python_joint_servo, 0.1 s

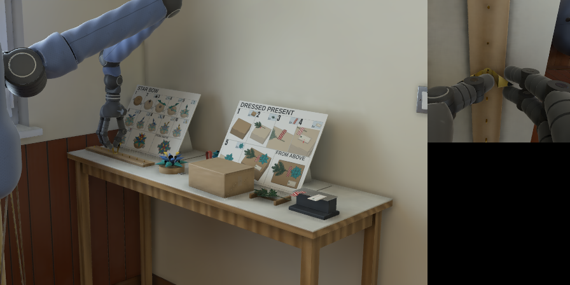R joints -29 120 8 122 -55 13 12, 554 -529 60, -3 5 -100, -54 84 6, 12, tips 0 -18 177, 15 16 179, -15 17 178. Torso joints 610. Base. Camera -2056 -442 645, 96 -19 -22, -19 -98 1
arm.servo_j([-0.503, 2.098, 0.135, 2.123, -0.964, 0.232, 0.214])
arm.gripper.move(0.012)
arm.move_thumb(0.000, -0.018, 0.177)
arm.move_index(0.015, 0.016, 0.179)
arm.move_middle(-0.015, 0.017, 0.178)
torso.move(0.610)
base.move(0.000, 0.000, 0.000)

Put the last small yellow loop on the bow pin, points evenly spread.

arm.gripper.move(0.009)
arm.move_thumb(0.000, -0.015, 0.177)
arm.move_index(0.015, 0.014, 0.179)
arm.move_middle(-0.015, 0.014, 0.178)
